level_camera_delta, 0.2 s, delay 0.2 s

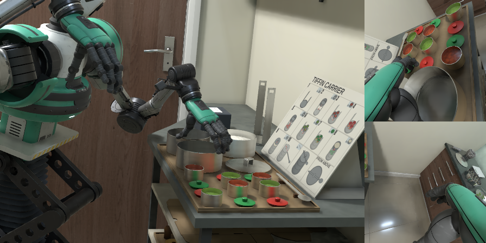R -163 223 1224, -1 100 1, 89 1 -46, 96, tips 15 -12 123, 21 106 124, 4 106 125, -13 107 122, -28 104 102. L 85 467 1660, 0 100 1, -71 0 71, 96, tips 15 35 107, 21 -128 109, 4 -129 109, -13 -129 106, -30 -123 86. Base. Camera 535, 2 23 97, 100 -8 0

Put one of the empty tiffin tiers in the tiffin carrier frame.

Rt500500500i500500500r500500500 L500505500500500500500t500492508i500514511m500513510r500516512l503513513 B500500500
